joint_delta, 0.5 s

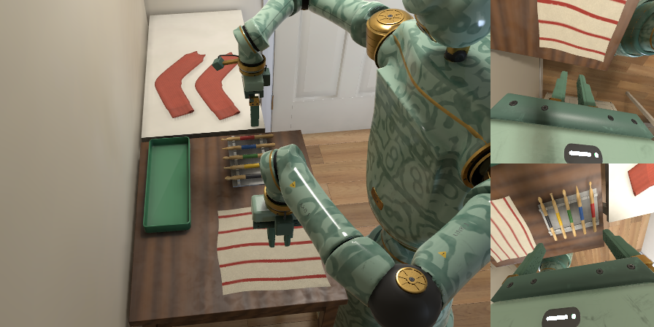R joints 87 75 -80 127 125 -112 96, 379 -325 194, -1 1 -100, -14 -99 -1, 110. L joints 101 33 -94 113 124 -104 13, 429 109 203, 0 -1 -100, -99 15 0, 20. Torso joints 313. Base. Camera 617 650 1006, -15 -68 -71, -97 23 -1

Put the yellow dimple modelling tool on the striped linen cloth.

R435464482486400567490461 B500500500
